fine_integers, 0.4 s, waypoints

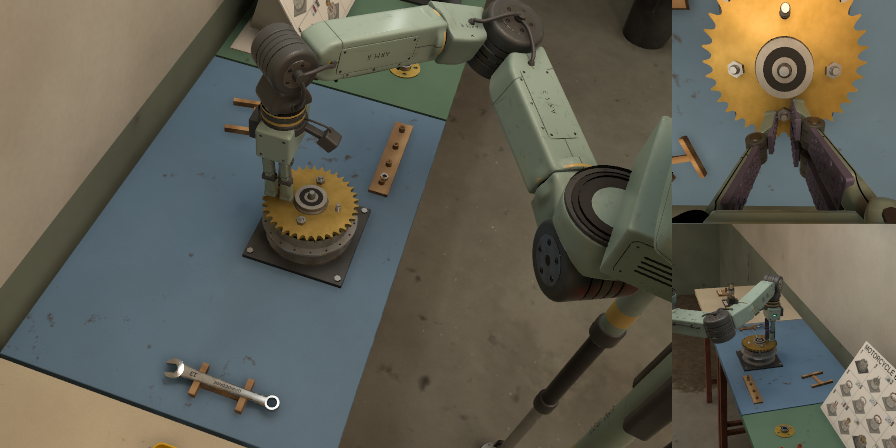R 677 13 106, 0 0 -100, -16 99 0, 13. Base. Camera 337 621 903, 23 -57 -79, -89 -46 8
67667,1325,10618,-2504,31310,-67,1308,0,0,0

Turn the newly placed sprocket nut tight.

67673,878,10618,10679,29529,-93,915,26,4,6
